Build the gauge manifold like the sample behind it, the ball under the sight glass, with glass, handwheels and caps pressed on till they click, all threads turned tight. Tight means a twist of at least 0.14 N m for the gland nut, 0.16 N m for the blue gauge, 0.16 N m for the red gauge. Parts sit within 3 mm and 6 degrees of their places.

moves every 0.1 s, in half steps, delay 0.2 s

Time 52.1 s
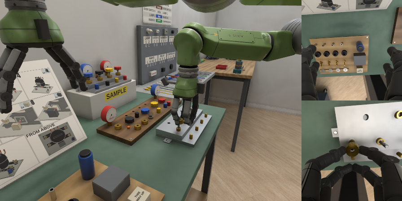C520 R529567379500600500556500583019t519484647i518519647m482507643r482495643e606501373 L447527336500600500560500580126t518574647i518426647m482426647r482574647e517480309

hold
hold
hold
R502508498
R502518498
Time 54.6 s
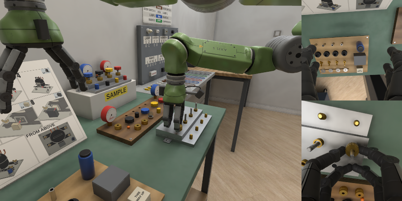C520 R521573385500600500456500410019t518484647i518519647m482507643r482495643e597512375 L446527336500600500560500580126t518574647i518426647m482426647r482574647e517480308

R522502507500622500500
R522500503500620500500
R522500499500620500500
R522500495500618500500
R518500493500602500500
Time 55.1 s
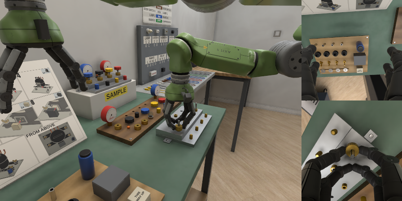C520 R525573387500600500400500496019t518484647i518519647m482507643r482495643e601515375 L447527336500600500560500580126t518574647i518426647m482426647r482574647e517480308

R514500493500580500500
R510500495500546500500
hold
hold
hold
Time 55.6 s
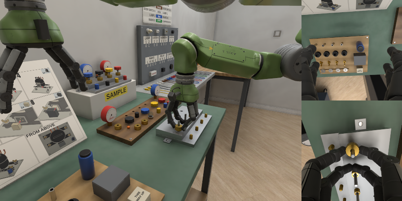C520 R528573386500600500420500560019t518484647i518519647m482507643r482495643e604518374 L446527336500600500560500580126t518574647i518426647m482426647r482574647e517480309

Rt500506498i500490497m500496499r500504499
Rt500501500i500499500m500499500r500501500
Rt500499500i500501500m500501500r500499500
Rt500498500i500501500m500501500r500498500
R502500500500500500500t500497500i500501500m500502500r500498500
Rt500497500i500501500m500503500r500497500
Rt500493500i500507499m500512501r500487501
Ri500506499m500513502r500485502
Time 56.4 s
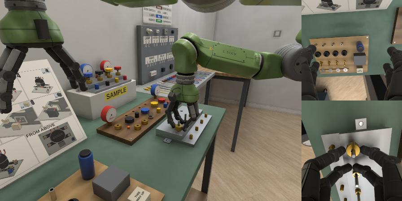C520 R528573386500600500420500560025t518481647i518523648m482509644r482492644e605518374 L447527336500600500560500580126t518574647i518426647m482426647r482574647e517480309

Ri500503499m500511502r500487502
Ri500498500m500507502
R498498500500484500500r500496501
R492498498500458500500i500498500
R487496491500428500500
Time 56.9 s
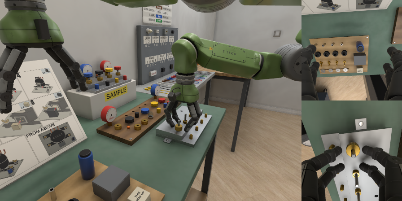C520 R528573386500600500420500560035t518475647i518526647m482523646r482477646e604518374 L447527336500600500560500580126t518574647i518426647m482426647r482574647e517480309

R485496485500402500500m500501500
R489498485500388500500
R495498490500382500500
R500498494500382500500
R500498498500382502500
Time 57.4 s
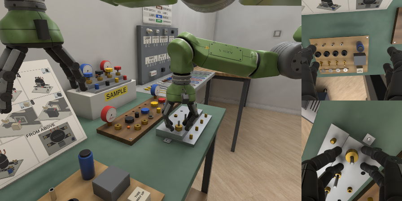C520 R525572383500600500401500488034t518475647i518525647m482525647r482475646e601516374 L446527336500600500560500580126t518574647i518426647m482426647r482574647e517480309

R500500498500382502500
R500500498500382500500
R500500496500382500500
R500498496500382500500
R502498496500382500500
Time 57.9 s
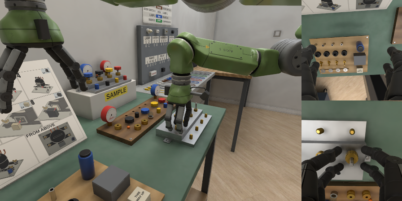C520 R524572383500600500460500408034t518475647i518525647m482525647r482475646e601514374 L447527336500600500560500580126t518574647i518426647m482426647r482574647e517480309

R504498498500380500500
R504500498500380500500
R504498498500382502500
R504498498500382502500
R506500498502382500500
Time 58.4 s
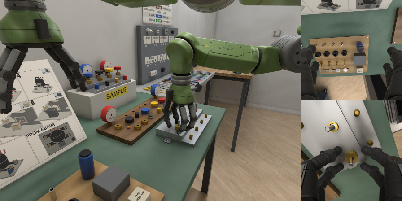C520 R524572382500600499560499420034t518475647i518525647m482525647r482475646e601512374 L447527336500600500560500580126t518574647i518426647m482426647r482574647e517480309

R504500498502382500500
R506500498500382500500
R508498495500382500500
R515498489500382500500
R517498487500392500500
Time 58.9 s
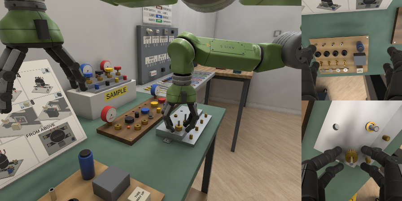C520 R525572381500600500599500511034t518475647i518525647m482525647r482475646e602509374 L447527336500600500560500580126t518574647i518426647m482426647r482574647e517480309

R519500491500408500500
R514500497500438502500t500507500i500494500m500494500r500505500
R508502498500470500500t500512500i500488500m500489500r500511500
R504500500500492500500t500512500i500487500m500488500r500512500
R502500500t500503498i500495498m500495498r500504498
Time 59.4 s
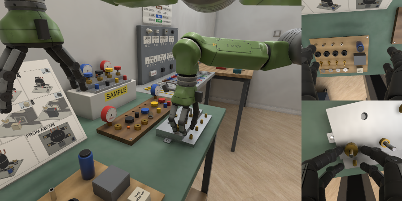C520 R529572379500600500564500577028t518479647i518522647m482522647r482478646e605507373 L447527336500600500560500580126t518574647i518426647m482426647r482574647e517480309

Rt500513493i500481491m500485492r500515493
Rt500523487i500468481m500474484r500526484
Rt500527485i500463478m500471482r500529482
Rt500526486i500464479m500478487r500522487
Rt500528486i500462479m500477487r500523487
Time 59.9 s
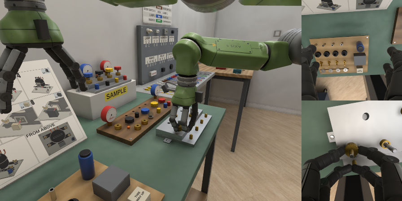C520 R529573379500600500563500578018t518483646i518517646m482505640r482495641e605507373 L446527336500600500560500580126t518574647i518426647m482426647r482574647e517480309

hold
Ri500462478
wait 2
R500498498500528500500e496488500 Le498502500
R496498494500558500500
R492498494500588502500
R488498493500608502500
R486498495500618500500
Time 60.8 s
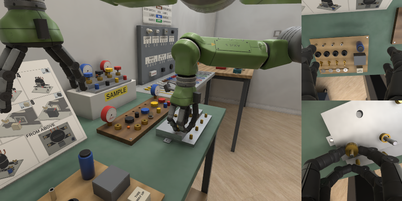C520 R528573379501600500580499559018t518483646i518517646m482505641r482495642e605506373 L446527336500600500560500580126t518574647i518426647m482426647r482574647e517480309

R484498499500618500500
R486498503500620500500
R488498507500620500500
R489498509500618500500
R491498511500618500500
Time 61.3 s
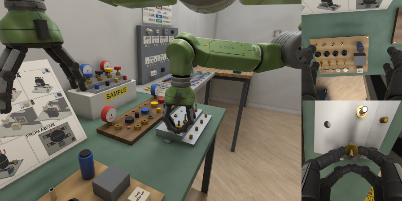C520 R523573378500600500592500462018t518483646i518517646m482505641r482495642e601509374 L446527336500600500560500580126t518574647i518426647m482426647r482574647e517480309

R495498516500620500500
R497498516500620500500
R501498516500618500500
R505498516500618500500
R509498517500620500500
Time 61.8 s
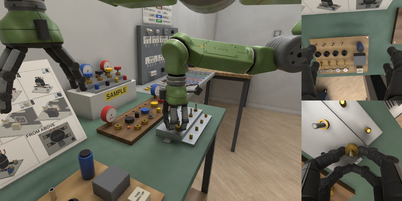C520 R520573382500600500513500401018t518483646i518517646m482505641r482495642e598512374 L446527336500600500560500580126t518574647i518426647m482426647r482574647e517480308

R511498515500620500500
R515498513500618500500
R517498511500618500500
R520498507500618500500
R520498503500620500500
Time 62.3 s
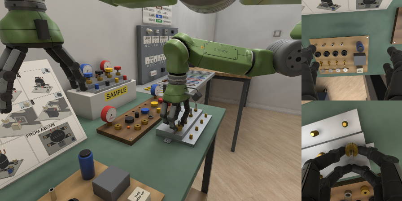C520 R522573386500600500421500439018t518483646i518517646m482505641r482495642e599514375 L446527336500600500560500580126t518574647i518426647m482426647r482574647e517480309

R522498499498620500500
R520498497498616500500
R516498495500600500500
R512498493500578500500
R508498495500546500500
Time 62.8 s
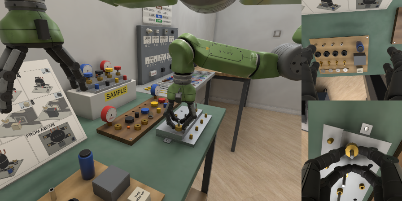C520 R527573387500600500407500536018t518484646i518518646m482505641r482495642e602517375 L447527336500600500560500580126t518574647i518426647m482426647r482574647e517480308

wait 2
R502498500
Rt500521491i499470485m500482490r500518490
Rt500507497i500489496m500494497r500507497
Rt500499500i500501500m500501500r500499500
Rt500499500i500501500
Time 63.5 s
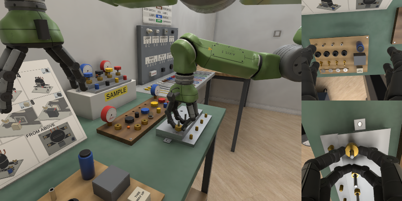C520 R528573386500600500420500560019t518483646i518518646m482505642r482494642e604518374 L447527336500600500560500580126t518574647i518426647m482426647r482574647e517480309

Rt500499500i500501500m500501500r500499500
Rt500498500i500501500m500501500r500498500
Rt500495500i500505500m500508501r500492501
Rt500494500i500506500m500513503r500488503
Rt500496500i500504500m500514503r500487503
Rm500510503r500490503
R502498498500496500500m500506502
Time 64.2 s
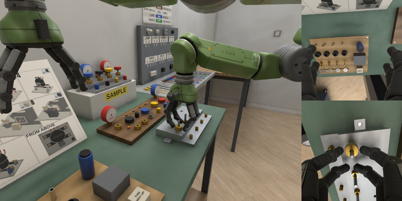C520 R528573386500600500420500560031t518477647i518524647m482513643r482486643e604518374 L447527336500600500560500580126t518574647i518426647m482426647r482574647e517480309

R496498496500472500500m500504501r500497501
R490498493500442500500
R489496489500412502500r500499500
R489496485500394502500r500499500
R495498488500384500500
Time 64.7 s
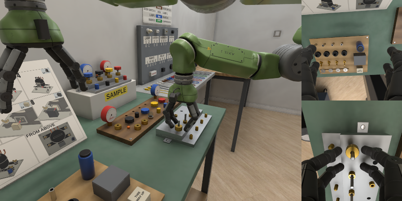C520 R527573385500600500410500543034t518475646i518525647m482524646r482476646e603518374 L447527336500600500560500580126t518574647i518426647m482426647r482574647e517480309

R496498494500380500500
R500500496500380500500
R500500498500380500500
R500498498500380500500
R500498498500380500500
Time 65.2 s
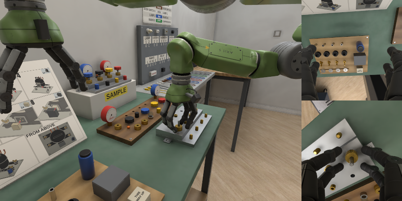C520 R525572383500600500415500448034t518475646i518525647m482525646r482475646e601516374 L447527336500600500560500580126t518574647i518426647m482426647r482574647e517480309

R502500496500380502500
R502500496500380502500
R502498498502380500500
R504498498502380500500
R504498496500380500500
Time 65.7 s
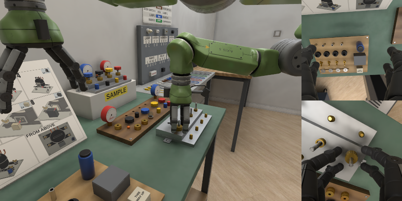C520 R524572382500600499504499400034t518475646i518525647m482525646r482475646e601514374 L446527336500600500560500580126t518574647i518426647m482426647r482574647e517480309

R504500496500380500500
R504500498500382500500
R506500500500380500500
R504498500500380500500
R506498498500380500500
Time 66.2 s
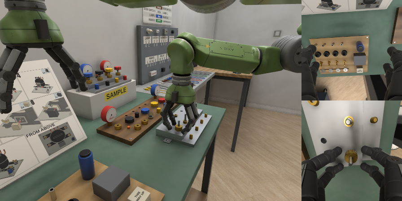C520 R525573382500600500589500454034t518475646i518525647m482525646r482475646e602512374 L447527336500600500560500580126t518574647i518426647m482426647r482574647e517480309

R510498493500380502500
R517498487500384502500
R521500489500400500500
R518500495500420500500t500503500i500497500m500498500r500502500
R512500499500454500500t500508500i500492500m500493500r500508500
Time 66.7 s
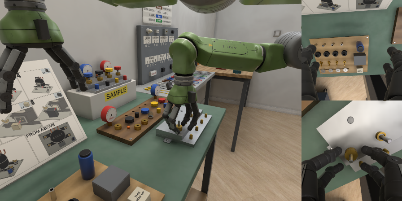C520 R527572380500600500584500554034t518475646i518525647m482525646r482475646e604509374 L446527336500600500560500580126t518574647i518426647m482426647r482574647e517480309

R506500500t500512500i500488500m500489500r500512500
R502502500500498500500t500510500i500489500m500489500r500511500
Rt500506497i500491496m500492497r500508497
Rt501516492i500476488m500481490r500519490
Rt501525486i500463478m500471482r500529481
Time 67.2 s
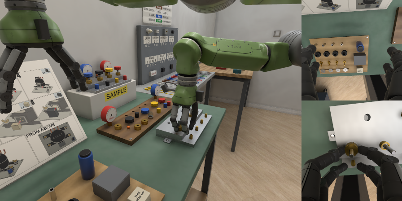C520 R529572380500600500558500581020t518482648i518519648m482516646r482485647e606508373 L447527336500600500560500580126t518574647i518426647m482426647r482574647e517480309

Rt500526486i500464479
Rt500529485i500461478m500476486r500524485
R502498500500504500500r500524486
R500498496500528500500t500528486
R496500494500558500500
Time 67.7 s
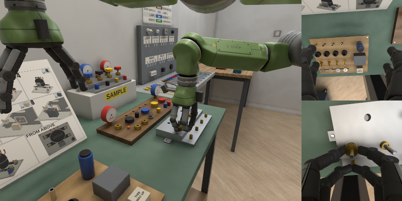C520 R529573380500600500558500581018t518483646i518517646m482505641r482495641e606508373 L446527336500600500560500580126t518574647i518426647m482426647r482574647e517480309

R493500492500588500500
R488500493500608500500
R486500495500618500500
R486500499500620500500
R486500501500620500500
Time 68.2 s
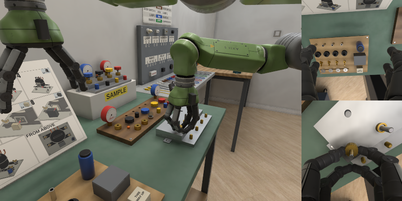C520 R526573378500600500596500528018t518483646i518517646m482505641r482495642e604510373 L446527336500600500560500580126t518574647i518426647m482426647r482574647e517480309

R486500505500620500500
R487500509500620500500
R491500513500620500500
R493500516500622502500
R497500516500622502500
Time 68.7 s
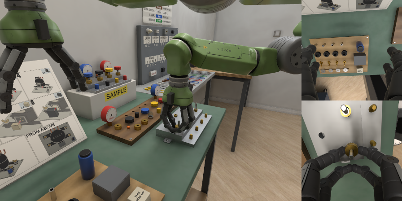C520 R522573379500600500572500430018t518483646i518517646m482505641r482495642e599513374 L446527336500600500560500580126t518574647i518426647m482426647r482574647e517480309

R501500518500620500500
R505500518498620500500
R507500516500620500500
R511500515500620500500
R515498513500620500500
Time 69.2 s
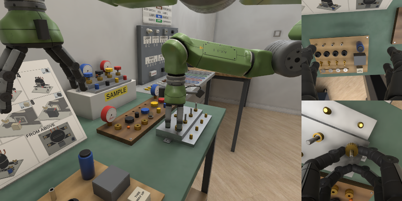C520 R521573384500600500474500404018t518483646i518517646m482505641r482495642e597515375 L446527336500600500560500580126t518574647i518426647m482426647r482574647e517480309

R517500511500620500500
R520500507500620500500
R520500503500620500500
R522500499500620500500
R520500497500616500500
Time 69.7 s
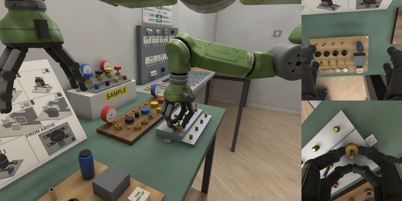C520 R524573387500600500403500475018t518484646i518518646m482505641r482495642e600517375 L447527336500600500560500580126t518574647i518426647m482426647r482574647e517480308

R516500495500600500500
R512500495500580500500
R508500497500546500500
hold
R502500500500502500500
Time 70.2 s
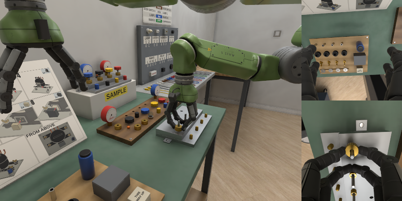C520 R528573386500600500418500558018t518484646i518518646m482505641r482495642e603519374 L447527336500600500560500580126t518574647i518426647m482426647r482574647e517480309

hold
Rt500521490i500469484m500482490r500519489
Rt500507497i500488496m500493497r500507497
Rt500499500i500500501m500501500r500499500
Rt500499500i500501500r500499500
Rt500499500i500502500m500501500r500499500
Rt500499500m500502500r500498500
Rt500495500i500505500m500508501r500492501
Rt500493500i500506500m500512503r500487503
Rt500495500i500504499m500513503r500487503
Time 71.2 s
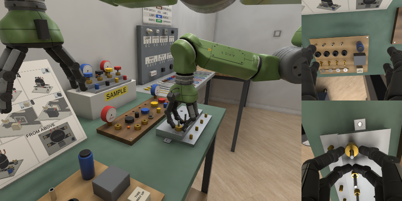C520 R528573386500600500420500560024t518481646i518520647m482508642r482493643e604520374 L447527336500600500560500580126t518574647i518426647m482426647r482574647e517480309

Rt500499500i500501500m500510503r500490503
R502498498500496500500r500494501
R496498496500472500500m500503501r500496501
R490496493500444500500
R489496489500412502500m500501500
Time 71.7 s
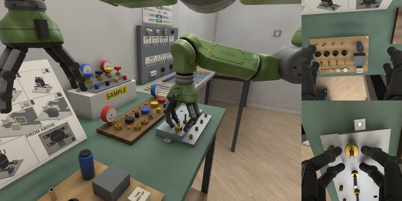C520 R528573386500600500420500559034t518475646i518525647m482523646r482477646e603519374 L447527336500600500560500580126t518574647i518426647m482426647r482574647e517480309

R489498485500392502500
R495500488500382500500
R497498492500380500500
R500500496500380500500
R500500498500380500500
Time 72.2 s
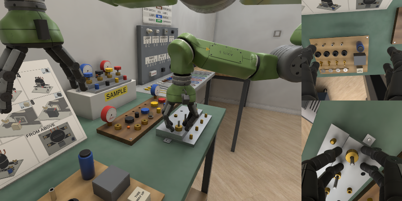C520 R525573383500600500401500487033t518475646i518525647m482524646r482475647e601518374 L446527336500600500560500580126t518574647i518426647m482426647r482574647e517480309

R500500498500380500500
R500498498500380500500
R500498498500380502500
R502498496500380502500
R504500496500382500500
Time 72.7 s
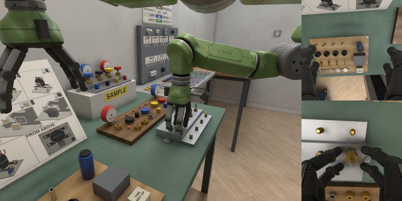C520 R524573383500600500463500407033t518475646i518525647m482524646r482475647e601516374 L447527336500600500560500580126t518574647i518426647m482426647r482574647e517480309

R504498496502382500500
R502498498502380500500
R504500498500380500500
R504500498500380500500
R506500498500380500500
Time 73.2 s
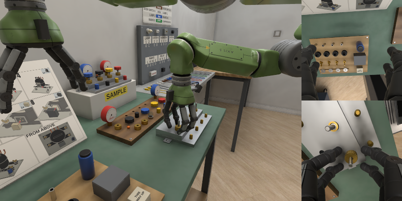C520 R525573382500600500562500422033t518475646i518525647m482524646r482475647e601514374 L447527336500600500560500580126t518574647i518426647m482426647r482574647e517480309

R506498498500380500500
R506498498500380500500
R510498493500380502500
R517500489500384502500
R519498491500400500500
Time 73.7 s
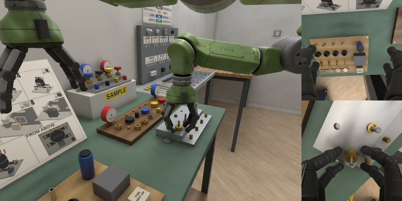C520 R525573381501600500599499516033t518475646i518525647m482524646r482475647e602512374 L447527336500600500560500580126t518574647i518426647m482426647r482574647e517480309

R518498495500420500500t500502500i500496500m500498500r500503500
R512500497500454500500t500508500i500491500m500492500r500508500
R506502498500482500500t500511500i500487500m500489500r500512500
R502502500t500510500i500494499m500489500r500510500
Rt500499500i500499499m500495500r500505500
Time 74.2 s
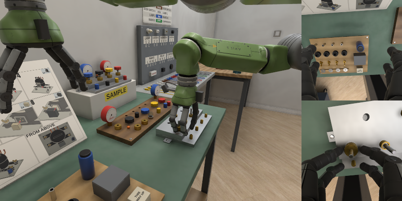C520 R529573380500600500559500581027t518478646i518521647m482522646r482478647e606511373 L447527336500600500560500580126t518574647i518426647m482426647r482574647e517480309

Rt500503499i500494498m500499500r500501499
Rt500520491i500470486m500478488r500524487
Rt501536479i500451467m500458469r500543468
Rt501546466i500442447m500452453r500548453
Rt500545466i500443448m500456457r500544457
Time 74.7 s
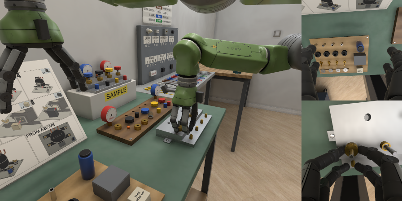C520 R529573380500600500558500581019t518482647i518518647m482508644r482492644e606511373 L447527336500600500560500580126t518574647i518426647m482426647r482574647e517480309

Rm500456458r500543459
R500498500500516500500i500443447r500543458
R498498496500540500500t500544468i500442447
R494498494500570502500
R490498493500594502500
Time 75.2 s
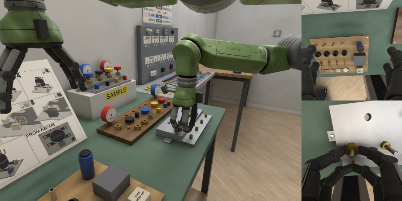C520 R529573379501600500561500579017t518484646i518517646m482505642r482497641e605511373 L446527336500600500560500580126t518574647i518426647m482426647r482574647e517480309

R488498493500608500500
R486498497500614500500
R486498501500616502500
R486498503500616502500
R488498507500614500500
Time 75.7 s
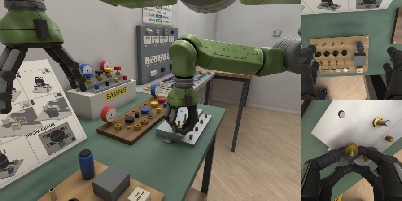C520 R525573378501600500599499512017t518484646i518517646m482505642r482497641e602513373 L446527336500600500560500580126t518574647i518426647m482426647r482574647e517480309

R489498509500614500500
R493498512500614502500
R495498514500614502500
R497498516500614500500
R501498516500614500500
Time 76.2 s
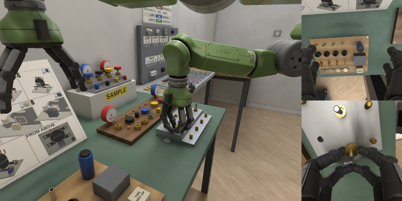C520 R521573380500600500563500422017t518484646i518517646m482505642r482497641e599515374 L446527336500600500560500580126t518574647i518426647m482426647r482574647e517480309

R505498516500614500500
R509498517500616500500
R511498515500616500500
R513498513500614500500
R517498511500614500500
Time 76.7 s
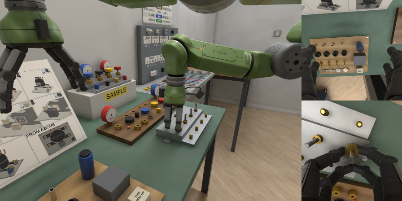C520 R521573384500600500468500405017t518484646i518517646m482505642r482497641e598517375 L446527336500600500560500580126t518574647i518426647m482426647r482574647e517480308

R520498507500614500500
R520498503500614500500
R520498501500614500500
R520498497498614500500
R520498493498614500500
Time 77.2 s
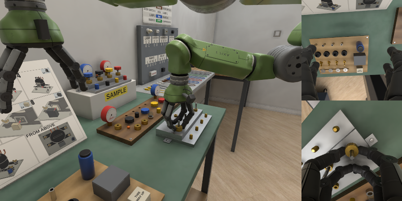C520 R524574387499600500403500476017t518484646i518517646m482505642r482497641e600519375 L447527336500600500560500580126t518574647i518426647m482426647r482574647e517480309

R516498493498604500500
R515498491500588498500
R510498493500560498500
R506498496500530500500
hold
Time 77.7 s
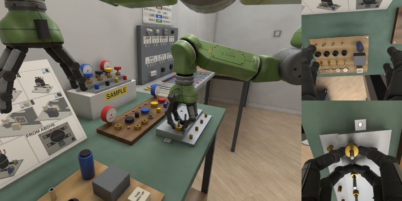C520 R528574386500600500423500563017t517484646i518517646m482505642r482497641e604520374 L447527336500600500560500580126t518574647i518426647m482426647r482574647e517480309

hold
hold
Rt501525488i500463480m500473483r500526483
R502496500t499500500i500499500m500499500r500501500
Rt500499500i500501500m500501500r500499500
Rt500499500i500501500
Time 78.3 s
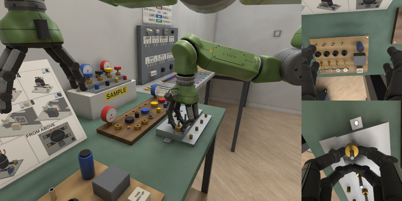C520 R528574385500600500431500572017t517484646i518517647m482506642r482497642e604521374 L446527336500600500560500580126t518574647i518426647m482426647r482574647e517480308

Rt501499499i500500499m500501499r500499499
Rt501498499i500501499
Rt501492500i500506499m500511502r500487502
Rt501492501m500513503r500485504
Rt501496501i500504500m500513503r500486504
Rt501500500i500501500m500508502r500491502
